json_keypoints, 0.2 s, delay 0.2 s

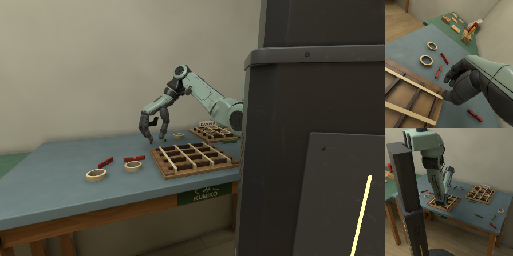R 295 427 80, -1 0 -100, -48 88 0, 21, tips 19 36 148, 31 76 150, 9 76 149, -13 48 79. Base. Camera -403 154 278, 96 17 -22, 18 -98 0
{"arm": {"points": [296.2, 427.2, 200.2, 304.9, 408.9, 80.2, 285.4, 444.7, 80.2], "thumb": [19.1, 36.1, 148.3], "index": [31.0, 75.8, 149.9], "middle": [8.5, 76.2, 149.5], "ring": [-13.1, 48.3, 79.3]}, "base": [0.0, 0.0, 0.000]}

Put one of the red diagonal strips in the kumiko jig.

{"arm": {"points": [384.2, 473.4, 199.8, 392.3, 455.4, 79.7, 375.9, 492.4, 79.9], "thumb": [19.2, 36.4, 148.1], "index": [31.0, 75.6, 149.2], "middle": [8.5, 76.3, 149.4], "ring": [-13.1, 48.3, 78.9]}, "base": [-0.2, 0.0, 0.000]}
